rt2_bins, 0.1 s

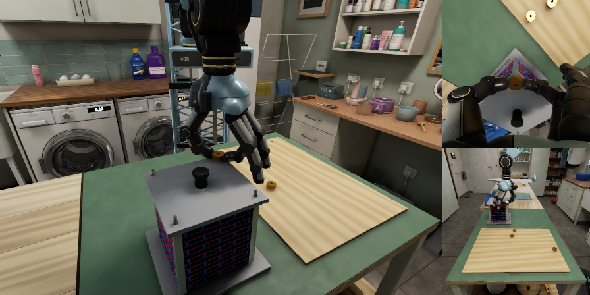R 778 47 174, 0 0 -100, 45 89 0, 23, tips 0 -25 158, 30 94 176, 0 20 160, -30 95 176. Base. Camera 1213 17 413, -89 7 -44, 7 100 1

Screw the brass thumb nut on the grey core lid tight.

0 128 128 128 128 129 130 242 128 128 128 128 128 128 128 128 128 128 128 128 128 128 128
